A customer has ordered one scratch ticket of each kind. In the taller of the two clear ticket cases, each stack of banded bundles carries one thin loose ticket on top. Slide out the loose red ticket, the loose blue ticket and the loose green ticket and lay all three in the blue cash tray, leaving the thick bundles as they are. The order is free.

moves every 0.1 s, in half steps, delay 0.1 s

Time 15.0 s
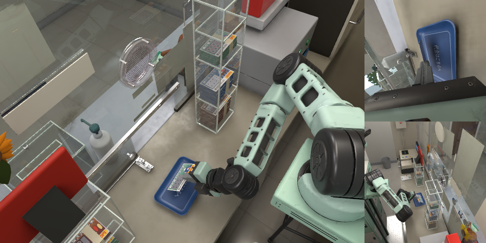C554 R486727359434564539555577467000e569658402

R500498498
R500498500
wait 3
R502510498
R502522498
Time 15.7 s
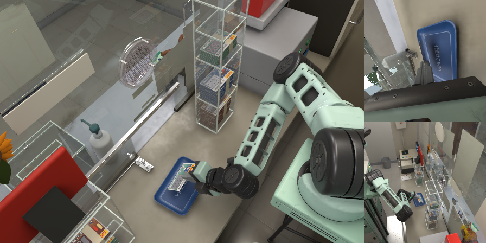C554 R486727360434564539555577467000e569658402

R502524496
R502516496500500500535
hold
R500502498
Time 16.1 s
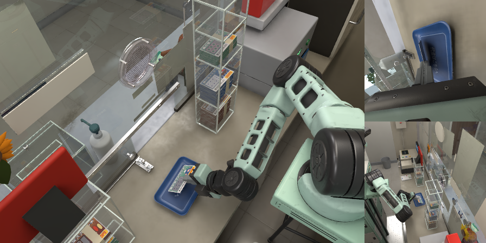C554 R486731359434564539555577467000e569660401

hold
hold
hold
hold
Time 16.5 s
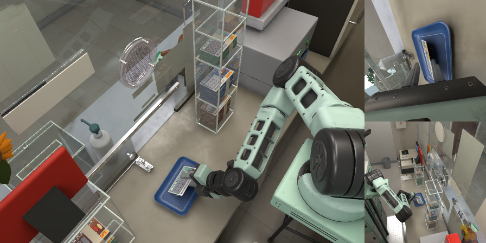C554 R486731359434564539555577467035e569660401

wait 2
R511498493500502500500
R522494485500506500500
R538476477502510502500
R546456478505514505465
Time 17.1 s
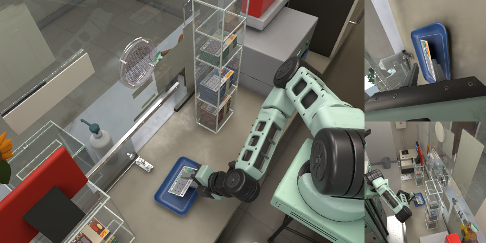C554 R489730358435564541554577466035e571662400

R548442496512514515500
R545440519521508522500
R542442547527502525500
R542442565527498525500
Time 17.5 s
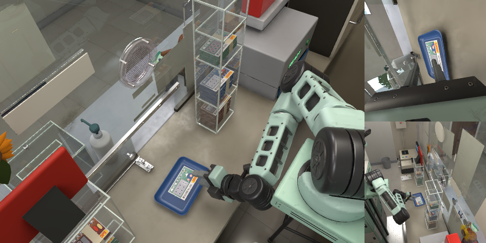C554 R498720359432553551544585470002e578661400

R548442579525498523500
R550440583520496520500e573396517
R550442585514498514500
R551444587509500511500
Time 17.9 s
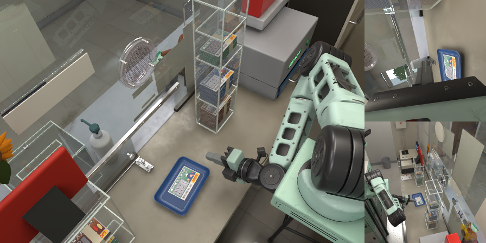C554 R508708374424534556531594485000e591641404

R551444587507500507500
R548446585505500505500
R547444587
R545444585498502504500
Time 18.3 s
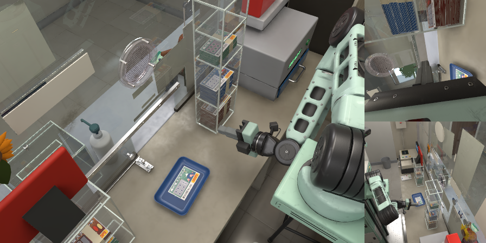C554 R517699390423528557527596488000e599622403

R545440587498502504500
R541442588497502504500
R532442585497502504500
R521448578497504504500
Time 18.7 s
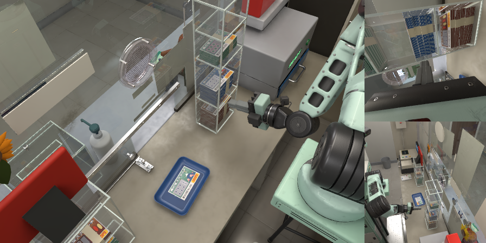C554 R526686410423527557523596486000e605593395

R496464567498504504500
R468480556
R449494546500500502500
R446498541
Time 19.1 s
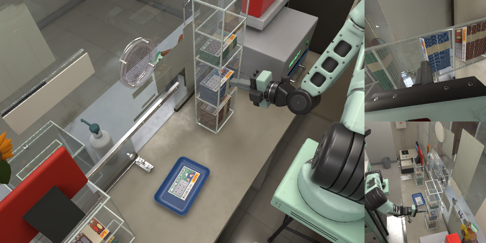C554 R524680423423526558521597485000e601586395

R454504534
R459504527
R475502513
R490500503
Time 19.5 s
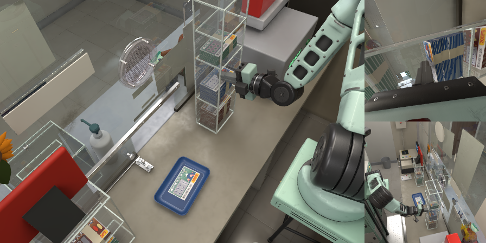C554 R515681430423526558520597485000e595588398

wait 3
R500498496
R499498494
hold
hold
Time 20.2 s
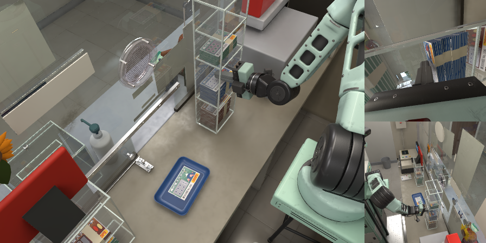C554 R515682430423526558521597485000e595588398

hold
hold
R500502496
R500504496
R500506496
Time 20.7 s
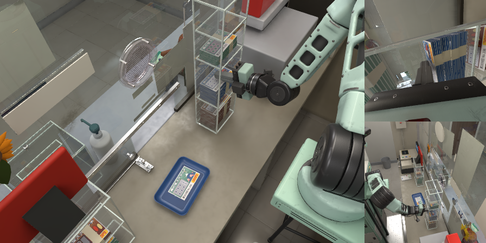C554 R515682430423526558521597485000e595589398

R500506498
R500498496
hold
R500498498
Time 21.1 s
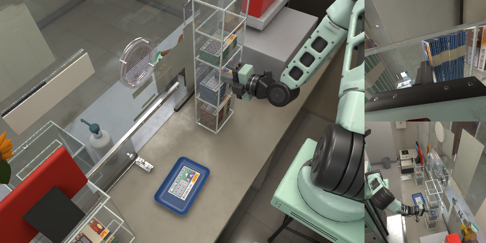C554 R515682430423525558520597485000e595590398

R500498498
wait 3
R502500496
R505500493
R511500489
R518500484
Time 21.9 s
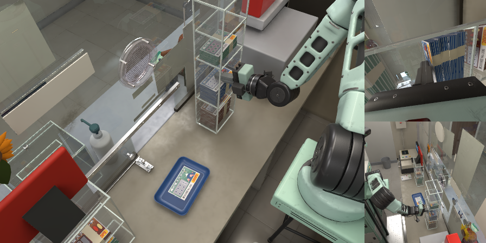C554 R515683430423525558520597485000e595590398

R522500481
R522500481
R514500486
hold
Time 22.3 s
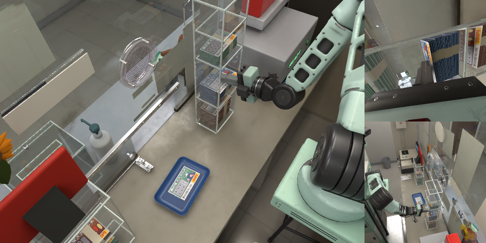C554 R519683427423525558520597485000e598589397

hold
hold
R507490493
R516480486
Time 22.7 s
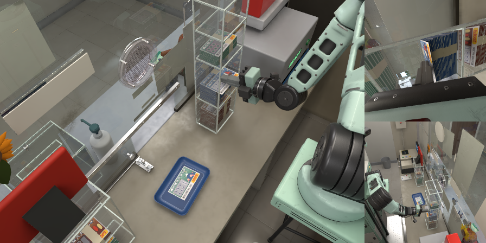C554 R520682426423526558520597485000e599589397

R535476472505502507500
R546484462512502515516
R542502467517502522500
R526516479517500524500
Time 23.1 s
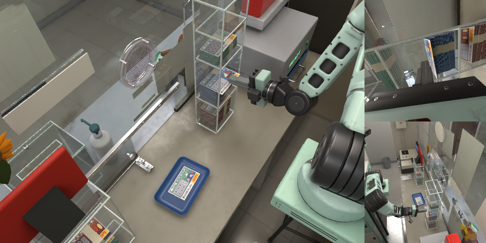C554 R527680421422516561513599491000e607593394

R511524489517500522500
R502522496514500516500
R487514506507500509500
R476506515
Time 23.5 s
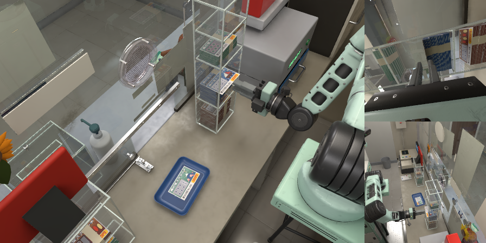C554 R528684420421501561501600499016e612608396

R474500517
R477498513
R489498507
hold
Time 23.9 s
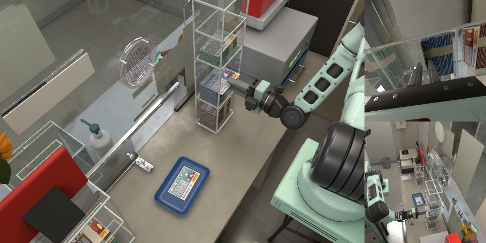C554 R524684423421501561500600499016e609608397

hold
R500498496502500500484
hold
hold
hold
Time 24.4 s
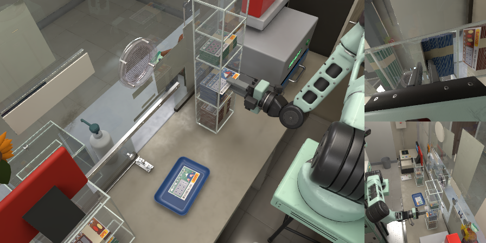C554 R524684423421500561500600500016e609609398

hold
hold
hold
hold
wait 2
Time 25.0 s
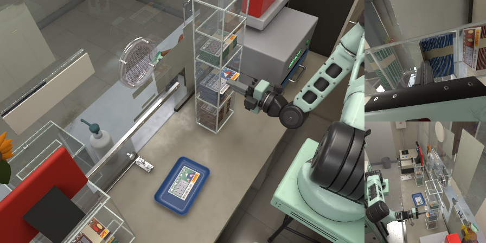C554 R524684423421500561500600500000e609609398

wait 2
R529496474
R559492453
R581490438
R571494435500500500500
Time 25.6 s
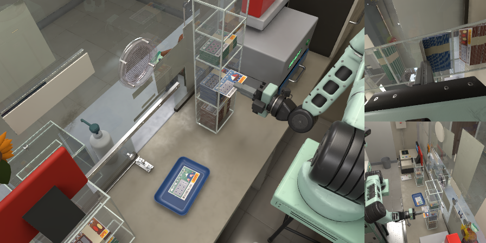C554 R533684416421501561501600500000e615607393

R532518428495500493500
R484540419490500485500
R454554415488500481500
R444554416486500484500
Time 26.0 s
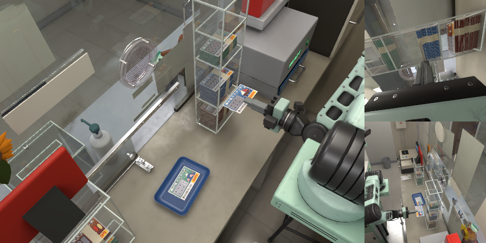C554 R534690402422510561508599494000e617613393

R438554419486498484500
R434550423488496483500
R429552426488496483500
R425550426486496484500
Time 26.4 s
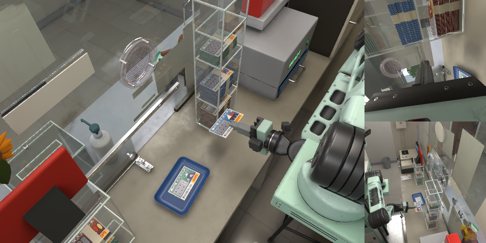C554 R521701387423524559519597486000e608629399

R423550429486494484500
R423550431486494484500
R423550433488494481500
R421550433485494480500
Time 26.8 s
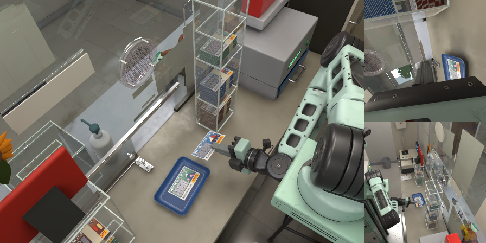C554 R506711374424538553531592478000e593646402

R422552435485492478500
R424554437483492476500
R426556436482492470500e403546498
R435550441482492470500e410536493
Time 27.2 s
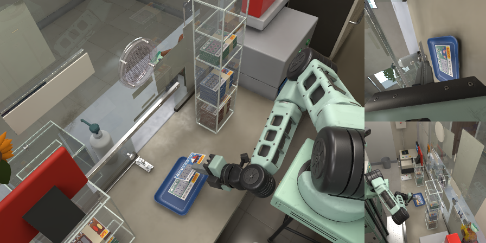C554 R490722361430556544547583470000e573657402

R459532461489494479500
R486512482
hold
hold
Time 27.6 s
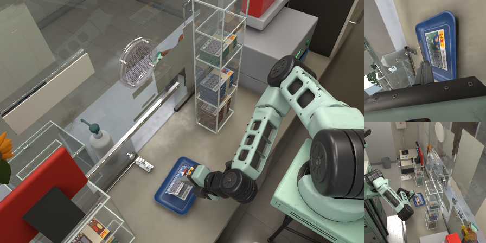C554 R485726356434564540555577467000e565660401

hold
hold
R500498500
R500498502
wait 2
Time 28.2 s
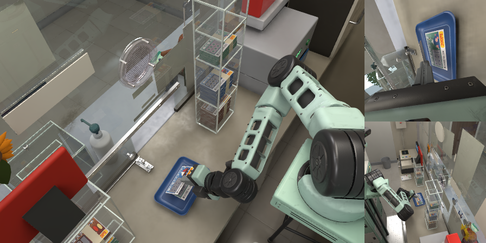C554 R485726357434564539555577467000e566660402

R500500498
hold
hold
R502510498
R502522498
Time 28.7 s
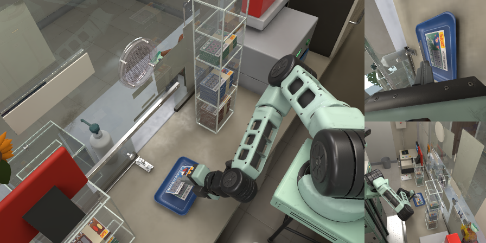C554 R485727357434564539555577467000e566660402

R502524498
R500516496500500500535
R500508498
hold
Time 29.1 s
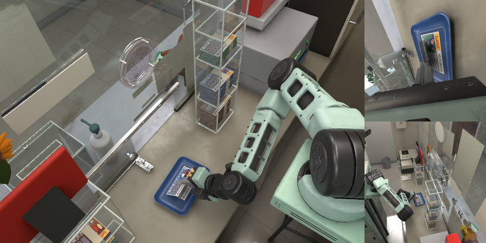C554 R485731357434564539555577467000e566662401

hold
hold
hold
hold
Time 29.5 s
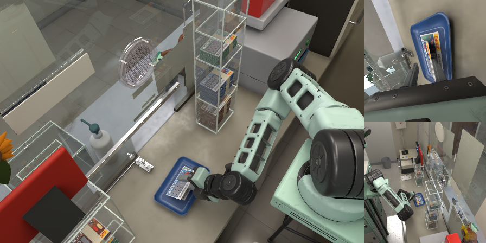C554 R485731357434564539555577467035e566662401

hold
R511498493500502500500
R522494485500504500500
R538476477500510502500e509516491
R548458480503516506465e494506497
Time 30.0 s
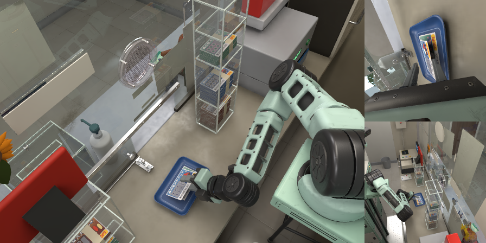C554 R489729355435564541554577466035e567663400

R559452509507514511500e511480507
R564458545512510515500
R566470577512506517500
R561478587512504517500
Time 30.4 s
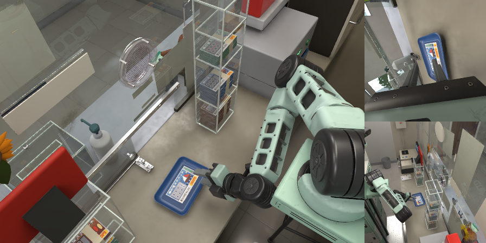C554 R501721362433555550544583466011e574656403

R560482596514502514500
R558482596514500514500
R556480598512500515500
R554480598512502513500
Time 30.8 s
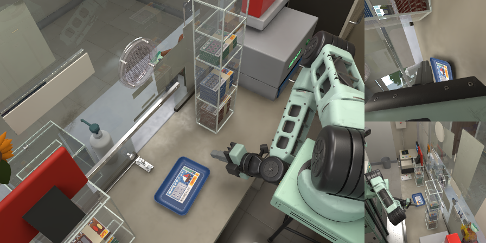C554 R511718378429545554536589473000e586642405

R552480598512502513500
R550482599512502513500
R548482599509500511500
R546484599507500511500
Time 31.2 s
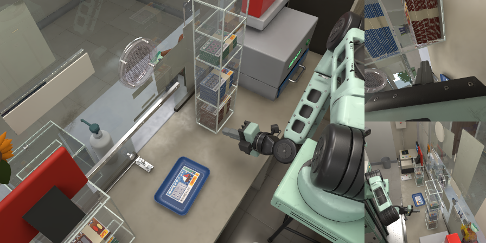C554 R523714401426533558527594480000e599625403

R540486598507498511500
R529488591505498509500
R499492577505498505500
R469496558
